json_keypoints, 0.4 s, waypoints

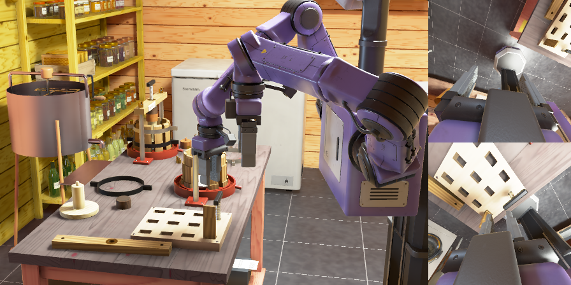R 434 -111 165, 0 -1 -100, -69 -72 1, 30. L 360 221 341, 0 0 -100, 0 -100 0, 94. Base. Camera 446 1389 712, -1 -96 -28, -100 1 0
{"right": {"points": [434.4, -109.2, 284.7, 451.6, -92.7, 164.5, 417.3, -128.6, 165.0]}, "left": {"points": [360.2, 220.5, 461.3, 360.3, 163.6, 341.2, 360.3, 277.6, 341.3]}, "base": [0.0, 0.0, 0.000]}

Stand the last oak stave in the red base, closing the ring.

{"right": {"points": [436.6, -30.2, 260.7, 442.2, -6.1, 140.7, 431.5, -54.6, 140.8]}, "left": {"points": [360.2, 220.9, 461.2, 360.2, 163.8, 341.2, 360.2, 277.8, 341.2]}}
